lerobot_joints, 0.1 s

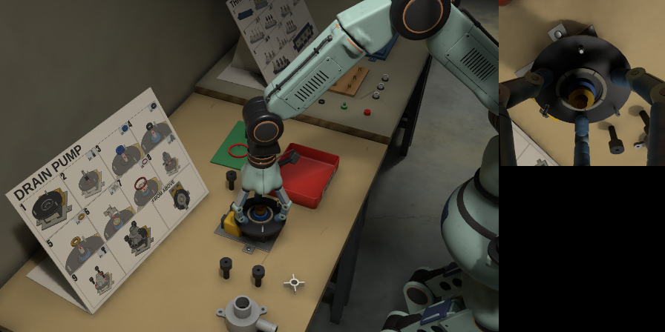R joints -39 36 94 -7 43 -86, 402 337 71, 0 0 -100, -63 77 0, 70, tips 0 -43 147, 37 22 147, -37 21 146. Torso joints 272. Base. Camera -73 1094 976, 42 -63 -65, -83 -56 1
{"j1.pos": -38.6, "j2.pos": 36.1, "j3.pos": 94.5, "j4.pos": -7.1, "j5.pos": 43.3, "j6.pos": -85.7, "grip.pos": 49, "thumb_x.pos": 0.0, "thumb_y.pos": -43.3, "thumb_z.pos": 146.6, "index_x.pos": 37.0, "index_y.pos": 21.5, "index_z.pos": 146.5, "middle_x.pos": -36.8, "middle_y.pos": 21.2, "middle_z.pos": 146.3, "t1.pos": 272.4, "forward.pos": 0.0, "left.pos": 0.0, "turn_left.pos": 0.0}

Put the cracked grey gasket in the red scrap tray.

{"j1.pos": -38.6, "j2.pos": 36.1, "j3.pos": 94.5, "j4.pos": -7.2, "j5.pos": 43.2, "j6.pos": -85.7, "grip.pos": 42, "thumb_x.pos": 0.0, "thumb_y.pos": -38.4, "thumb_z.pos": 146.6, "index_x.pos": 33.0, "index_y.pos": 18.5, "index_z.pos": 146.5, "middle_x.pos": -32.8, "middle_y.pos": 19.2, "middle_z.pos": 146.3, "t1.pos": 272.4, "forward.pos": -0.1, "left.pos": -0.1, "turn_left.pos": 0.0}
